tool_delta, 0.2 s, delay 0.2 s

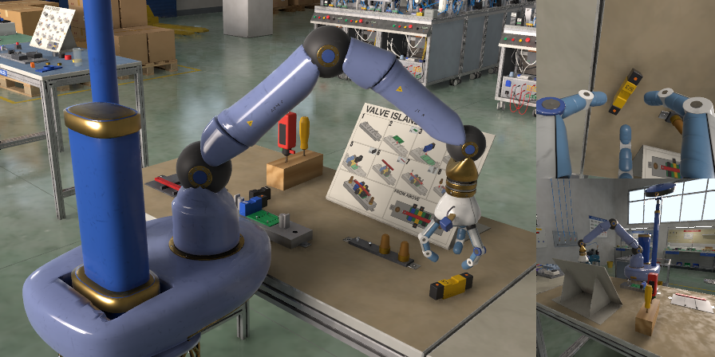R 387 628 1173, 0 100 0, -50 0 87, 58, tips 0 -37 139, 32 18 139, -32 18 138. Base. Camera 716, 0 36 93, 100 0 0

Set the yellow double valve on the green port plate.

R497501511500500501501t500500500i500500500m500500500 B500500500
